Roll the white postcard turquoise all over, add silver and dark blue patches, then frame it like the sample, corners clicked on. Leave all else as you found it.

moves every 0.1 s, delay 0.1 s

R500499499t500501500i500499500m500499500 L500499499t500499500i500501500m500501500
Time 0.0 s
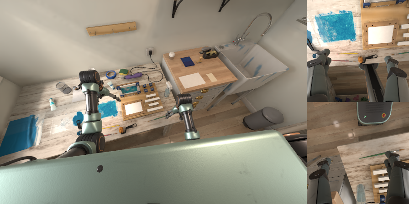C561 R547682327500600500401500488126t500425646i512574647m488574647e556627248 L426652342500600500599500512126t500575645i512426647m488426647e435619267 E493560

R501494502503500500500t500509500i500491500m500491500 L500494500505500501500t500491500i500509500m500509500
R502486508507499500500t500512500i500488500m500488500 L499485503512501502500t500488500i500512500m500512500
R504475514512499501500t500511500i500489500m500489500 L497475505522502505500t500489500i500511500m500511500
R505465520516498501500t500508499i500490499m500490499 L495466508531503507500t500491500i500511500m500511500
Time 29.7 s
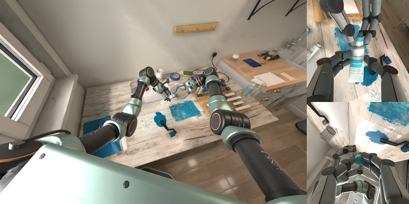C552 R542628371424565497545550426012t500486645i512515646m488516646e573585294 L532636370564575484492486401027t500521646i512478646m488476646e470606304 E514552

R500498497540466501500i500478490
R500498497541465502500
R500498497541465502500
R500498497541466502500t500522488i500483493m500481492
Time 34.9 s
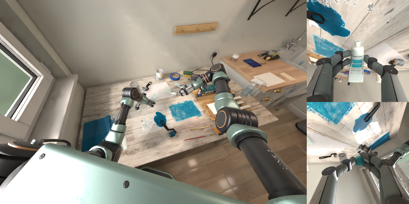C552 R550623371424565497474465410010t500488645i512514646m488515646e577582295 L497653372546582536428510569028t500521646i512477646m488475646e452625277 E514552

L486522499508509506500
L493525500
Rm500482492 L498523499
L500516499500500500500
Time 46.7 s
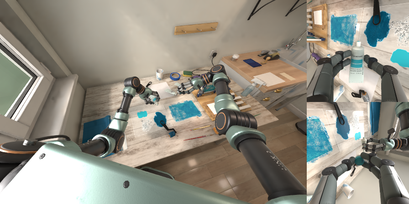C552 R550623371423563499437423487011t500487645i512514646m488515646e577583294 L509644370558581507428555457027t500521646i512478646m488476646e456618291 E514552

L532486501464468497500
L531486501464469498500
L528487501468472499500
L522490500474477501500
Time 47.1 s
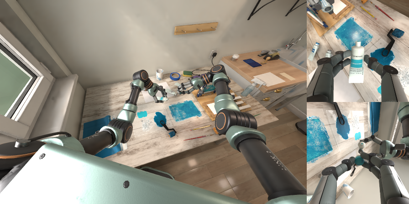C552 R550623371423563499437423487011t500487645i512514646m488515646e577584294 L523638370562578492463520409027t500521646i512478646m488476646e465611300 E514552

L517492500480483501500
L511494499487489501500
L505496499493495500500
L501497499498498500500
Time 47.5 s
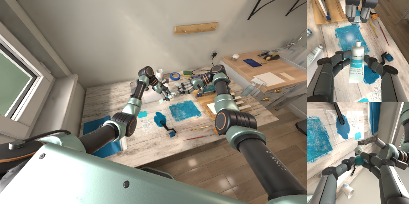C552 R550623371423563499437423487011t500487645i512514646m488515646e577584293 L531635370564575484489489401027t500521646i512478646m488476646e470605304 E514552

hold
hold
R497501495503504501500
R495504492506507502500
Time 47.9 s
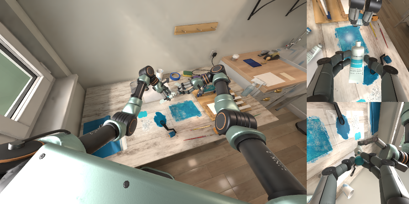C552 R550623371423563499437423487011t500487645i512514646m488515646e577584293 L531635370564575484491487401027t500521646i512478646m488476646e470605304 E514552

R493506491507509503500
R492506493509510505500
R491507494509510506500
R493506496507508505500
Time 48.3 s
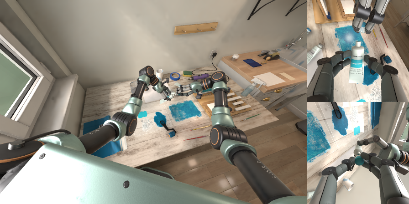C552 R547625369421559516439422487011t500487645i512514646m488515646e575601283 L531635370564575484491487401027t500521646i512478646m488476646e470605304 E514552

R495503498504505503500
hold
hold
hold
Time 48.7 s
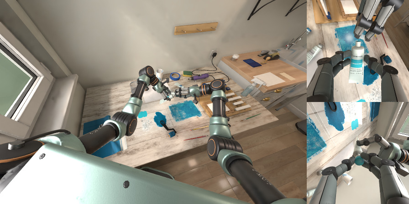C552 R545627369420554526442420486011t500487645i512514646m488515646e573607277 L531635370564575484491487401027t500521646i512478646m488476646e470605305 E514552

hold
R498501499
R497503499
R496503499
R497501499
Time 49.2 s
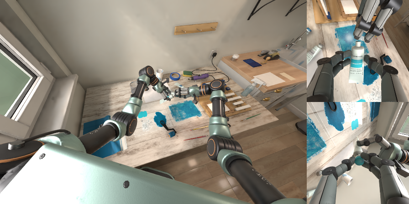C552 R544628369420554526442420486011t500487645i512514646m488515646e573607277 L531635370564575484491487401027t500521646i512478646m488476646e470605305 E514552

R497500500
R498499500500500499500m500491497
R498499502496495497500
R499498503491489494500
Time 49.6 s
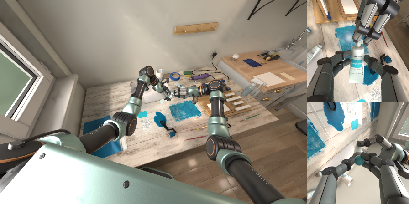C552 R543628369420554526441420486011t500487645i512514646m488515646e572607277 L531635370564575484491487401027t500521646i512478646m488476646e470605304 E514552

R499498503489487493500
R498499502490488493500
R498498500493492495500
hold
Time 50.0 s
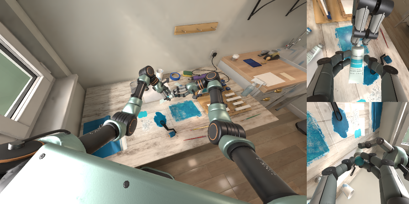C552 R543629370423563504437424487011t500487645i512514646m488515646e573592289 L531635370564575484491487401028t500521646i512478646m488476646e470605304 E514552

R500498497500499499500
L500499498
hold
R499500499
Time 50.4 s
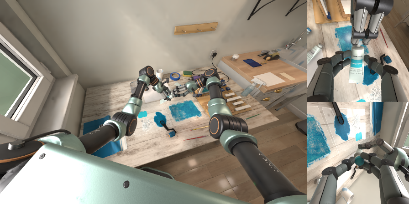C552 R543628370424565499436425487011t500487645i512514646m488515646e573589292 L531635370564575484491487401028t500521646i512478646m488476646e470605304 E514552

R498500499
R498500498492506500500
R499499497482515500500
R499499497473523500500
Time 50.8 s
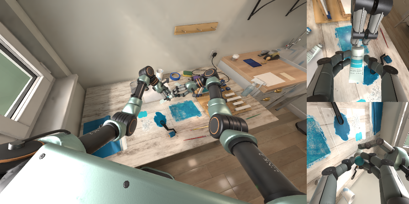C552 R543629370424565499435424492011t500487645i512514646m488515646e573588292 L531635370564575484491487401028t500521646i512478646m488476646e470605304 E514552

R499499497466529499500
R498499497462533499500
R498498497462533500500
R498498497461533500500
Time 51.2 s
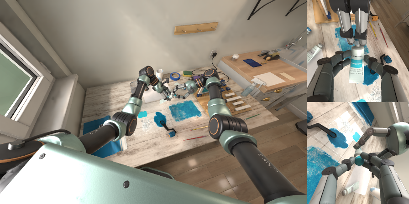C552 R542629370424565500444436552011t500486645i512514646m488515646e572590291 L531635370564575484491487401028t500521646i512478646m488476646e470605304 E514552

R498498498461532499500
R498498498462532499500
R498498498462533500500
R498499498461534500500
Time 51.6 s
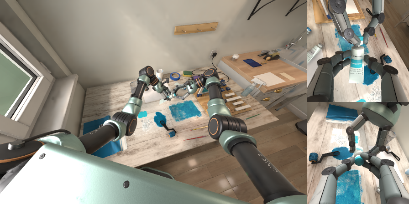C552 R542628370424565499482481597011t500486645i512514646m488515646e572590291 L531635370564575484491487401028t500521646i512477646m488476646e470605304 E514552

R498498498461533500500
R498498499461533500500
R498498499462532499500
R498499499462533499500
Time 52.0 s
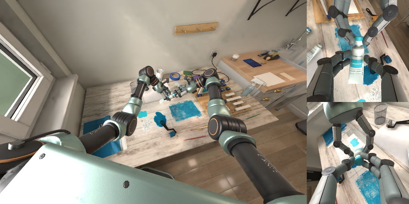C552 R542628370424565499531537587011t500486645i512514646m488515646e572590291 L531635370564575484491487401028t500521646i512478646m488475646e470605304 E514552

R498499499462533499500
R498499499461534500500
R499499500462533500500
R499500500461533500500
